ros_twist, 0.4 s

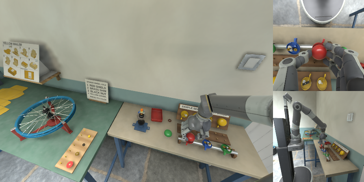R 450 -80 97, -1 0 -100, 9 100 0, 46, tips 0 -33 176, 30 28 177, 0 36 179, -30 28 177. Base. Camera 24 175 734, 76 17 -62, 22 -98 0

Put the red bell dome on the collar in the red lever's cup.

twist: {linear: {x: 0.000, y: -0.006, z: -0.032}, angular: {x: 0.00, y: -0.02, z: 0.00}}
gripper: {position: 0.031}
thumb: {thumb_x: 0.000, thumb_y: -0.009, thumb_z: 0.001}
index: {index_x: 0.000, index_y: 0.000, index_z: 0.000}
middle: {middle_x: 0.000, middle_y: 0.008, middle_z: 0.002}
ring: {ring_x: 0.000, ring_y: 0.003, ring_z: 0.000}
cmd_vel: {linear: {x: 0.000, y: 0.000}, angular: {z: 0.000}}
